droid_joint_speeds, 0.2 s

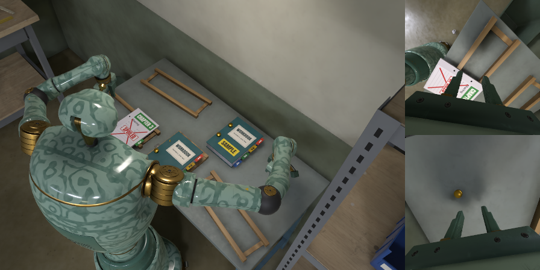R joints 67 78 -77 82 112 -88 -36, 421 -549 59, -1 0 -100, -92 39 1, 40. L joints 66 47 -55 101 119 -131 4, 484 269 141, 0 0 -100, 100 0 0, 44. Torso joints 350. Base. Camera -377 -526 1353, 55 21 -81, 37 -93 1

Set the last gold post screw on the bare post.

[-0.07, -0.14, 0.05, -0.59, 0.08, 0.07, -0.48, 0.63, 0.00, 0.00, 0.00, 0.00, 0.00, 0.00, 0.00, 0.60, 0.000, 0.000, 0.000, 0.00]
